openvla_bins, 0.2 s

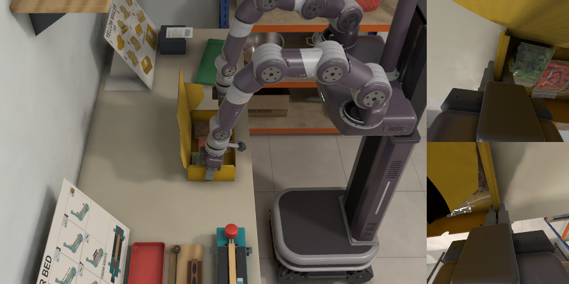R 41 -108 1851, -1 68 73, 0 -73 68, 8. L -15 106 1690, -17 67 72, -1 -73 68, 18. Base. Camera 1344, 0 -68 -73

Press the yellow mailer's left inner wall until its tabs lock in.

128 128 128 128 128 128 0 129 130 127 126 120 135 42 128 128 128
